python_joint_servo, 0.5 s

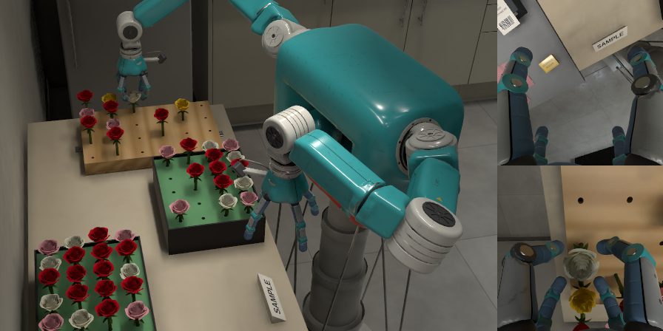R joints 35 105 -72 84 113 -55 -45, 294 -683 67, 1 0 -100, 88 47 1, 53, tips 0 -33 123, 34 0 123, 0 33 123, -34 0 123. L joints 86 68 -55 123 -69 101 -13, 349 227 305, 0 0 -100, 0 -100 0, 126, tips 0 73 123, 73 0 123, 0 -73 123, -73 0 123. Torso joints 511. Base. Camera 951 1118 1259, -40 -68 -61, -87 49 3
right.servo_j([0.607, 1.825, -1.252, 1.463, 1.976, -0.965, -0.789])
right.gripper.move(0.053)
right.move_thumb(0.000, -0.033, 0.123)
right.move_index(0.034, 0.000, 0.123)
right.move_middle(0.000, 0.033, 0.123)
right.move_ring(-0.034, 0.000, 0.123)
left.servo_j([1.505, 1.193, -0.956, 2.145, -1.205, 1.768, -0.233])
left.gripper.move(0.126)
left.move_thumb(0.000, 0.073, 0.123)
left.move_index(0.073, 0.000, 0.123)
left.move_middle(0.000, -0.073, 0.123)
left.move_ring(-0.073, 0.000, 0.123)
torso.move(0.511)
base.move(0.000, 0.000, 0.000)

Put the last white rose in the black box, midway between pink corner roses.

right.servo_j([0.594, 1.800, -1.257, 1.451, 1.964, -0.942, -0.782])
right.gripper.move(0.054)
right.move_thumb(0.000, -0.034, 0.123)
right.move_index(0.033, 0.000, 0.123)
right.move_middle(0.000, 0.034, 0.123)
